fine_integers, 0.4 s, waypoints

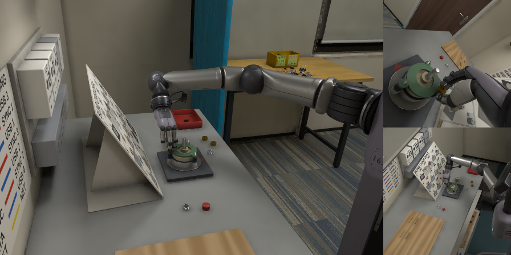R 444 -463 75, 3 12 -99, 31 94 13, 16, tips 12 22 104, 20 51 105, 5 51 105, -8 34 55. Base. Camera 872 263 546, -51 -74 -43, -83 56 4
44392,-46261,7539,4867,30828,2011,1599,1248,2247,10417,2031,5096,10533,533,5117,10528,-843,3366,5528,0,0,0

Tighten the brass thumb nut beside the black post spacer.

44250,-46284,7522,15629,26515,1696,0,1459,4125,9802,1850,3975,10150,443,4261,10119,-844,3368,5270,-2,3,3
